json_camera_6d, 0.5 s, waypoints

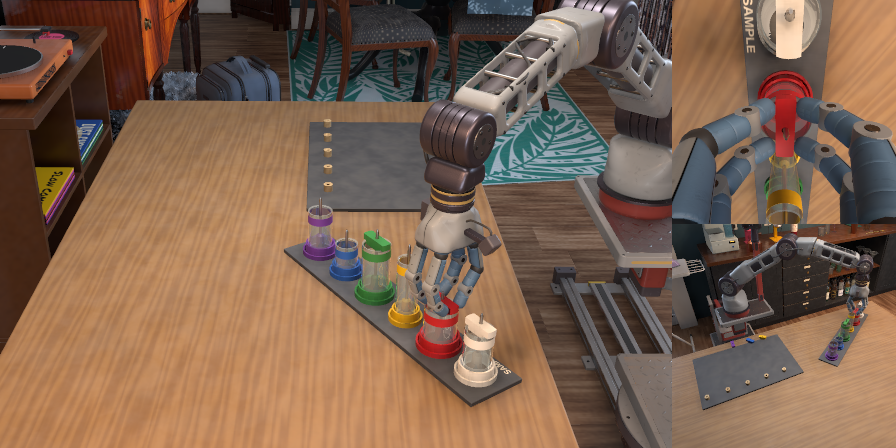R 154 104 1226, -2 88 48, -80 27 -53, 15, tips 18 -14 147, 18 17 147, -18 16 147, -18 -15 147. Base. Camera 772, 1 -88 -48
{"arm": {"position": [0.154, 0.104, 1.226], "rotation": [0.593, 0.393, -0.702, -0.805, 0.271, -0.528], "gripper": 0.015, "thumb": [0.018, -0.014, 0.147], "index": [0.018, 0.017, 0.147], "middle": [-0.018, 0.016, 0.147], "ring": [-0.018, -0.015, 0.147]}, "base": [0.000, 0.000, 0.000]}

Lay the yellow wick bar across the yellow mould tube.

{"arm": {"position": [0.159, 0.040, 1.222], "rotation": [0.690, 0.355, -0.630, -0.723, 0.318, -0.613], "gripper": 0.042, "thumb": [0.018, -0.028, 0.147], "index": [0.018, 0.030, 0.147], "middle": [-0.018, 0.030, 0.147], "ring": [-0.018, -0.029, 0.147]}, "base": [0.000, 0.000, 0.000]}
